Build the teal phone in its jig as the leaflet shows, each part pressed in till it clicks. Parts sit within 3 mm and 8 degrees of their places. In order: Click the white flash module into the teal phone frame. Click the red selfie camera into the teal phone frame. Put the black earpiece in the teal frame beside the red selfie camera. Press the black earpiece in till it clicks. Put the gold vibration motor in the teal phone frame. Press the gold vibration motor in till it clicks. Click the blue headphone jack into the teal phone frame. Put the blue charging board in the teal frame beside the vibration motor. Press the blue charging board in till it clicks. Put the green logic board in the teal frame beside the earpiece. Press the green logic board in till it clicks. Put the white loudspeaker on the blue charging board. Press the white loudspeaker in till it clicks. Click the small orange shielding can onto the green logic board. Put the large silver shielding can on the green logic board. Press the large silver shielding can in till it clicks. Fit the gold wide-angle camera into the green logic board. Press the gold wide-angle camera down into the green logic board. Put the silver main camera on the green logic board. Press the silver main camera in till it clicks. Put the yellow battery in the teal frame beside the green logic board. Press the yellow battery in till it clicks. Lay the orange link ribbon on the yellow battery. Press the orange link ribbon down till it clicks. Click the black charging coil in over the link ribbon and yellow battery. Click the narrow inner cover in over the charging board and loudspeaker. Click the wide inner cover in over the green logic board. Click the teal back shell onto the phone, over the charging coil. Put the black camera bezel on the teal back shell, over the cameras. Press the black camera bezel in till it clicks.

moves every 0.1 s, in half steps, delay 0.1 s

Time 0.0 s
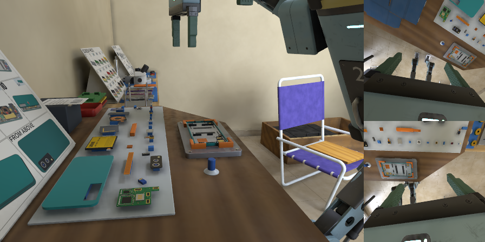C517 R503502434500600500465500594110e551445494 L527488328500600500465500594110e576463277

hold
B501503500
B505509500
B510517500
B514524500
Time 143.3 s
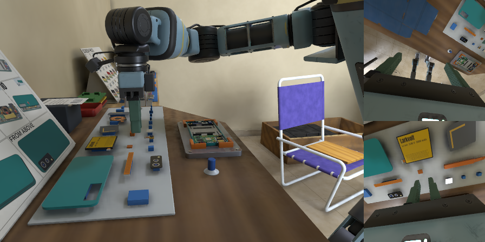C517 R474547385501600500491500600022e517502448 L524488308500600500466500594110e573463257

R490528495
R496524498
R498516500
R500508500
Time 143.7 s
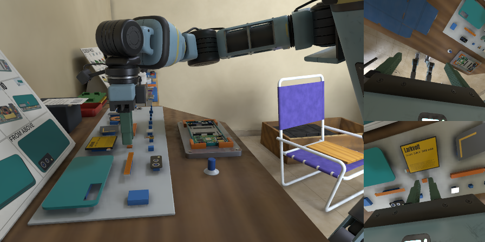C517 R470553383500600500491500600022e516504445 L524487308500600500466500594110e573463257

hold
R500500500
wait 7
R500502500
R500504500
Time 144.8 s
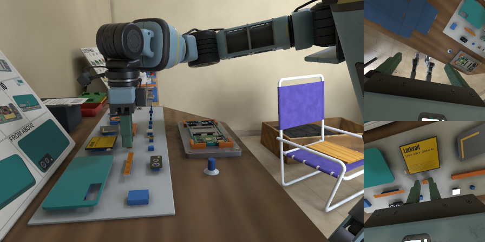C517 R470554383500600500491500600022e516505445 L524488308500600500466500594110e573463257

R500506500
R500506500
R500506500502502500500
hold
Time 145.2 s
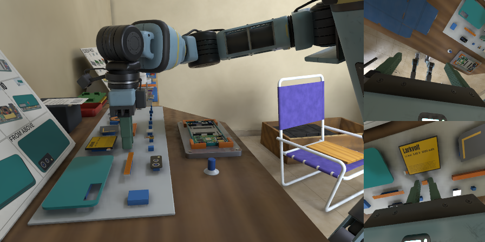C517 R470555383500600500491500600022e516505445 L524488308500600500466500594110e573463257

R500502502
hold
hold
hold
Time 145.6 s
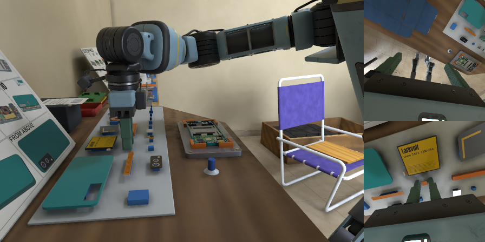C517 R470555383500600500492500600022e516505445 L524488308500600500466500594110e573463257

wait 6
R500500498500500500497
hold
R500500500500500500497
hold
R500500500500500500497
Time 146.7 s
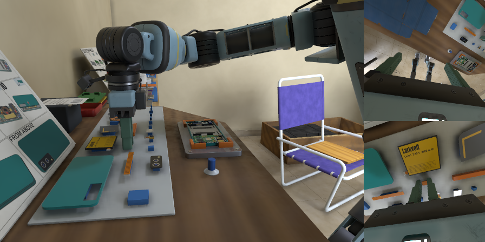C517 R470555383500600501492500600016e516505444 L524488308500600500466500594110e573463257

hold
R500500500500500500497
hold
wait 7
R500496500
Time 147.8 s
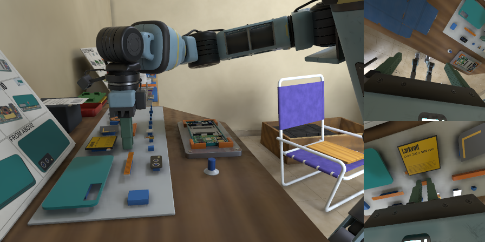C517 R470555383500600500492500600014e516505444 L524488308500600500466500594110e573463257

R500488500e498488502
R502476500500498500500
R504468500
R506466499500492500500
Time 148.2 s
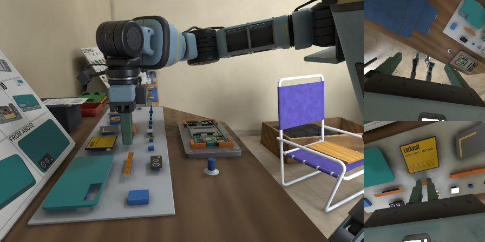C517 R471552383500600500491500600014e516503445 L524488308500600500466500594110e573463257

R512472501500486500500
R518482502500480500500
R524492504500472500500
R526496504500470500500
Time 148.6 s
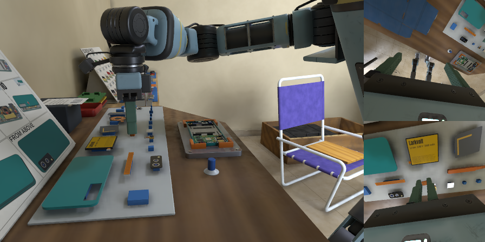C517 R474546383500600500478499598014e516501446 L524488308500600500466500594110e573463257

R526498504500470500500
R526498504500470498500
R526498504500470498500
R526498502500470500500
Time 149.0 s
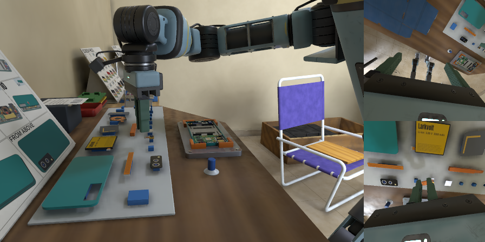C517 R480546384500600500456500590014e518501450 L524488308500600500466500594110e573463257

R526498502500470500500
R528498504500470500500e505492516
R528498504500468500500
R526496504500470498500
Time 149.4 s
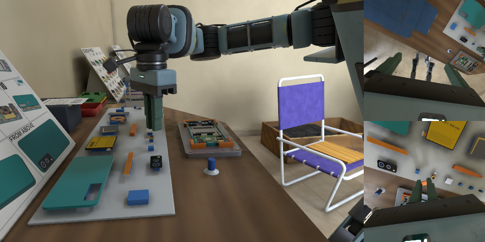C517 R486545385499600500436500577014e519501453 L524487308500600500466500594110e573463257

R526498504500470498500
R526498504500470500500
R526498504500470500500
R528498504500470500500
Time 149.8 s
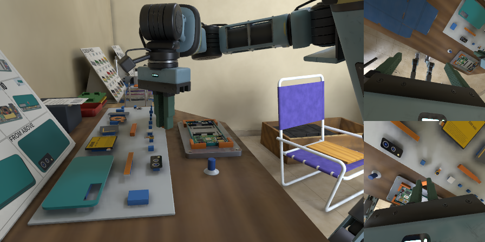C517 R492545386500600500420500560014e520500456 L524488308500600500466500594110e573463257

R528498502500470500500
R526498502500470498500
R526498504500470498500
R526498504500468500500
